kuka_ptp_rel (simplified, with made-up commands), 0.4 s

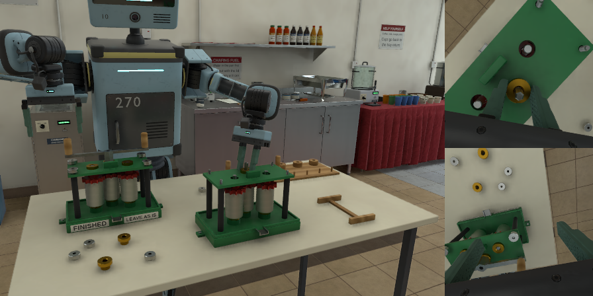R joints 117 55 -97 102 102 -96 48, 441 -303 326, 0 1 -100, -1 -100 -1, 110. L joints 78 38 -64 82 -103 86 158, 557 217 192, 13 -23 -96, -87 -49 0, 34. Torso joints 512. Base. Camera 1473 -272 540, -88 39 -27, 40 91 1

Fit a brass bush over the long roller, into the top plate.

R: PTP_REL {A1 0.04, A2 0.06, A3 0.02, A4 0.10, A5 0.01, A6 -0.01, A7 0.05}
L: PTP_REL {A1 0.30, A2 0.10, A3 0.13, A4 0.25, A5 0.17, A6 0.37, A7 0.17}
L: GRIP(0.0)
